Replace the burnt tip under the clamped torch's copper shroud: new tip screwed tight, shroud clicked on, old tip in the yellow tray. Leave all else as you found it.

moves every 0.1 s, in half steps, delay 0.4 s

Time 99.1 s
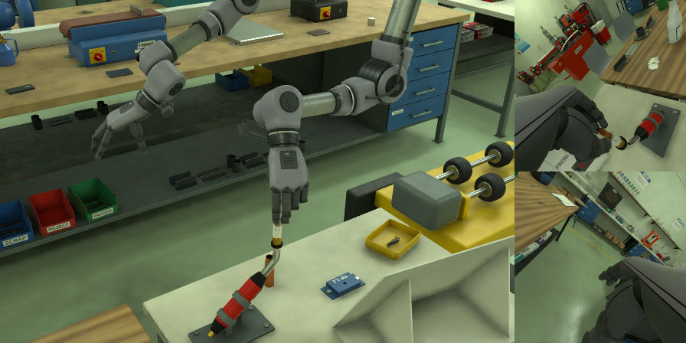C529 R414666575484599500407485467096t515488623i526605624m505606625r484606622l460602603e488582643 L511661501499600501470499595015t515468624i522438625m505438625r489460566l473462560e566615575

L500494500501414497500
L503494501501462497500
hold
R501500502
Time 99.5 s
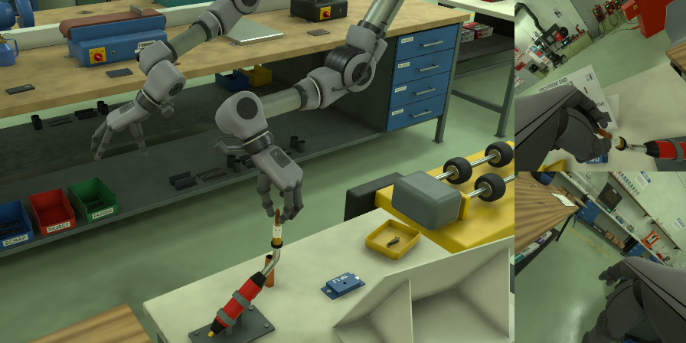C529 R415666576484599500407485467096t515488623i526605624m505606625r484606622l460602603e488583643 L511662501499600500407499537015t515468624i522438625m505438625r489460566l473462560e545600563

hold
hold
Lt500501500
Lt500497500i500504500m500504500
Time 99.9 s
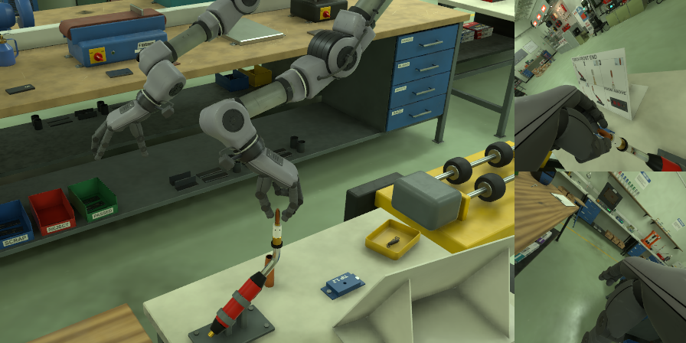C529 R415666575485599500407485467096t515488623i526605624m505606625r484606622l460602603e488583643 L511661501500600500401500511015t515468624i522438625m505438625r489460566l473462560e542595560

Lt500496500i500505500m500505500
Li500505500m500505500
Lt500496500i500505500m500505500
Lt500496500i500505500m500505500
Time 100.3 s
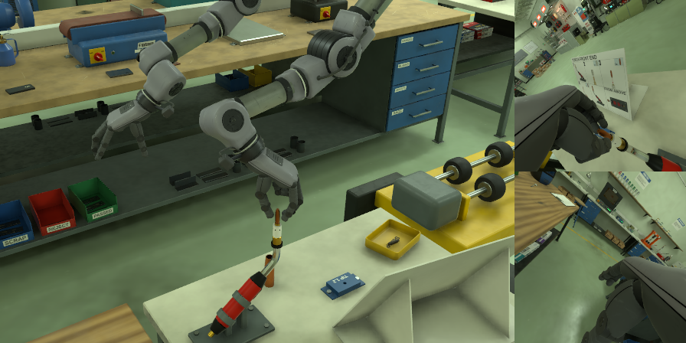C529 R415666576485599500407485467096t515488623i526605624m505606625r484606622l460602603e488583644 L511661501500600500401500511014t515468624i522439625m505439625r489460566l473462560e542595560

Lt500501500i500502500m500505500
Lt501495499i500504499m500502499
L500502500500508500500t502484494i499509496m500505496r500500498l500500498
L497502499500548500500t503474489i499513494m500509494r500500497
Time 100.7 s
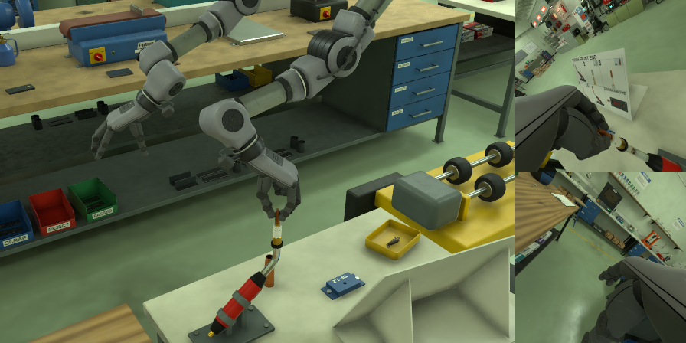C529 R415666575485599500407485467096t515488623i526605624m505606625r484606622l460602603e488583644 L511661501500600500401500511005t515464624i521444626m505446625r489460566l473462560e542595560

L500502500500592500500t504473488i499515493m500510494l500500497
L501500502500610500500t504478491i499514494m500508496r500500497
L503500501500616500500t504477489i499516493r500500497l500500498
L502500499498616501500t504477489m500503499l500500498
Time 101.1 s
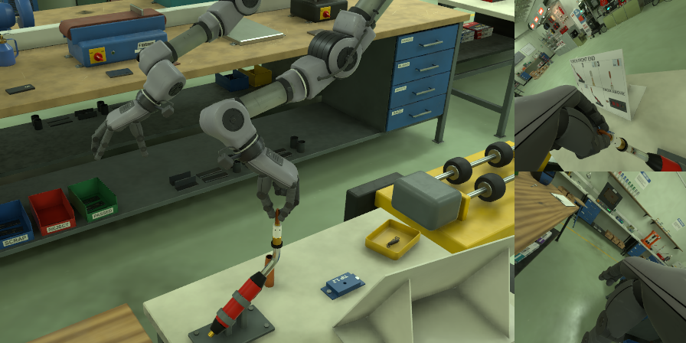C529 R414666575484599500407485467096t515488623i526605624m505606625r484606622l460602603e488584644 L511661500500600500404500527000t514462624i521445625m505449623r489460564l473462558e545599562

L502500499498616501500t504475489i499518493m500503499r500500497l500500498
L504500498500614500500l500500498
L501500497500614500500
L501500497499616503500i498519492r500499498l500499498
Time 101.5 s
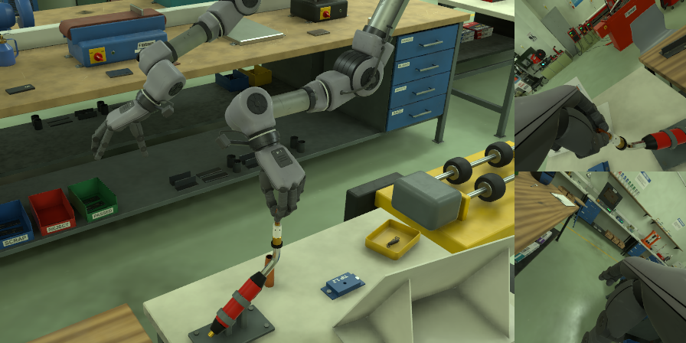C529 R414666576485599500407485467096t515488623i526605624m505606625r484606622l460602603e488583644 L511661501500600501447499585000t514460623i521444625m505453622r489460561l473462556e558611572

L501500497499616503500
L501500497501614502500
L499502498503612501500r500499499l500499498
L499502498501612502500
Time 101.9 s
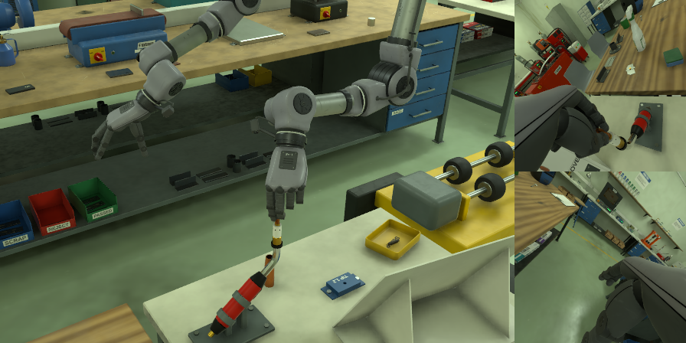C529 R415666576485599500407486467096t515488623i526605624m505606625r484606622l460602603e488583644 L511661501501600500541499591000t514461623i521445626m505453622r489460558l473462554e585618573

L499500498501614502500
L499502498503614501500m500502499r500499499l500499500
L497502499503614501500
L497500499503614501500
